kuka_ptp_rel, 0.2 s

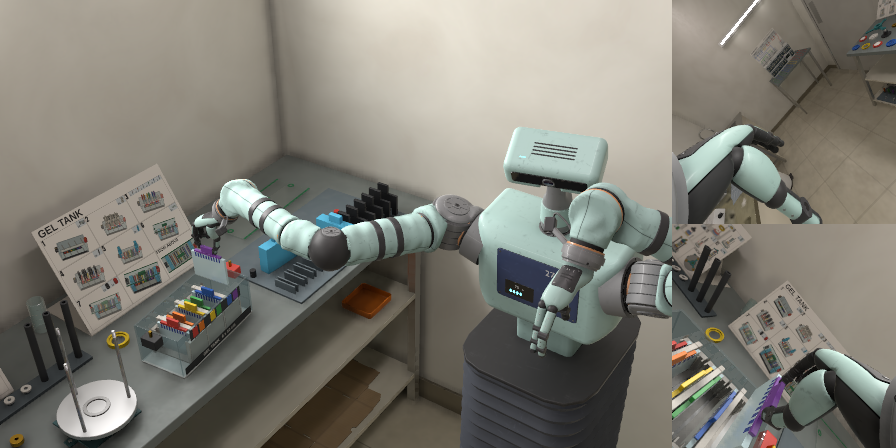R joints 96 39 103 81 -61 -64 -8, 345 -754 1083, 1 -8 -100, 16 -98 8, 20, tips 13 17 105, 13 61 105, 6 37 53. L joints 136 73 -81 96 138 -112 90, 454 187 1352, 0 0 -100, -100 0 0, 81, tips 13 10 103, 18 -89 104, 3 -90 105. Torso joints 264. Base. Camera 1420 576 2203, -64 -55 -54, -62 78 -4

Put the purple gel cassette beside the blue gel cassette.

R: PTP_REL {A1 -0.17, A2 -0.08, A3 0.16, A4 0.18, A5 0.22, A6 0.11, A7 -0.22}
R: GRIP(4.2)
L: PTP_REL {A1 -0.01, A2 -0.05, A3 -0.01, A4 -0.04, A5 -0.01, A6 0.01, A7 -0.01}
